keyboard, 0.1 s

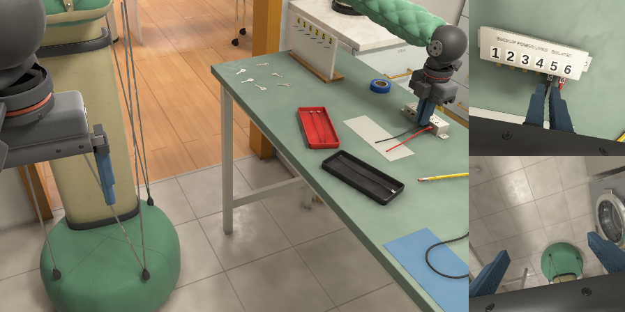R -198 327 340, 0 100 0, -94 0 -34, 110. L 499 617 967, 0 100 1, 41 1 -91, 8. Camera 660, 0 61 79, 100 0 0

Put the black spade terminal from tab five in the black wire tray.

L> f4
